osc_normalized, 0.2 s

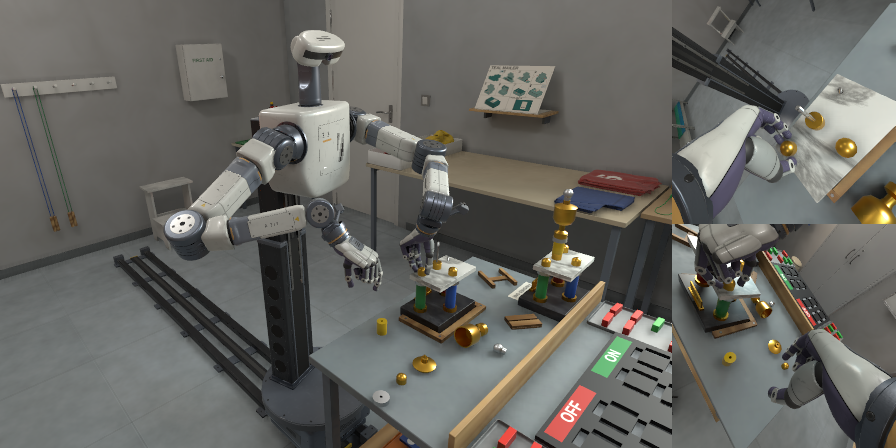R 401 -299 202, 0 0 -100, 96 26 0, 32, tips 15 14 125, 15 79 126, 7 44 74, -10 40 66, -21 39 59. L 481 -93 171, 17 -11 -98, 83 -52 21, 29, tips 14 -24 124, 24 -68 125, 5 -67 125, -10 -41 57, -22 -41 51. Base. Camera 870 -1145 775, -50 78 -38, 85 53 -3

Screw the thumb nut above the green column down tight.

[0.000, 0.000, 0.000, 0.000, 0.000, 0.000, 0.34, 0.000, 0.000, 0.000, 0.000, 0.000, 0.000, 0.000, 0.000, 0.000, 0.000, 0.000, 0.000, 0.000, 0.000, 0.000, 0.000, 0.000, 0.000, 0.000, 0.000, 0.000, 0.36, 0.004, 0.002, 0.007, 0.000, 0.000, 0.000, 0.006, -0.001, 0.000, 0.000, 0.007, 0.028, -0.005, 0.003, 0.021, 0.000, 0.000, 0.000]
